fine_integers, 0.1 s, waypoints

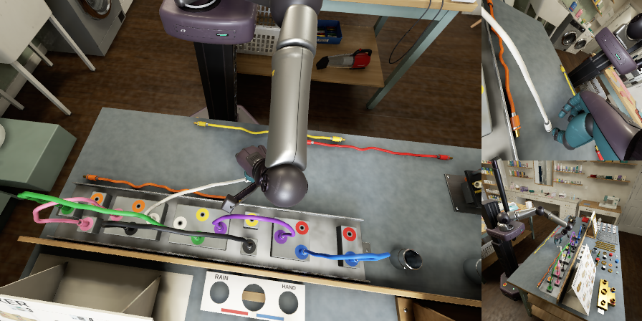R 528 217 935, -6 8 -100, -80 -60 0, 12, tips 15 28 124, 15 65 125, 6 43 74, -10 40 66, -21 39 60. Base. Camera 751 219 1506, -41 -5 -91, -13 99 1
52754,21693,93468,-27657,13930,1363,1160,1468,2762,12417,1513,6513,12506,618,4330,7437,-976,4023,6624,-2133,3886,5983,0,0,0

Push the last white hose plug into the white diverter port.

52815,21684,92802,-27666,13858,1331,1181,1473,2754,12418,1487,6569,12512,610,4320,7435,-976,4023,6627,-2110,3889,5995,36,-35,0
